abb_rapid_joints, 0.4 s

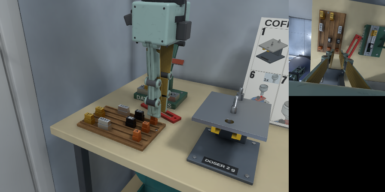R joints 45 48 104 0 27 135, 575 -547 68, 0 -1 -100, 1 -100 1, 24. Torso joints 153. Camera 354 -96 324, 45 -79 -42, -86 -51 2
MoveAbsJ [45.0,48.0,104.5,-0.5,27.3,134.8], vmax, fine, tool0;
g_MoveTo 24.0;
Set_torso [153.4];

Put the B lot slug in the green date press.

MoveAbsJ [45.1,48.6,104.0,0.0,27.6,134.3], vmax, fine, tool0;
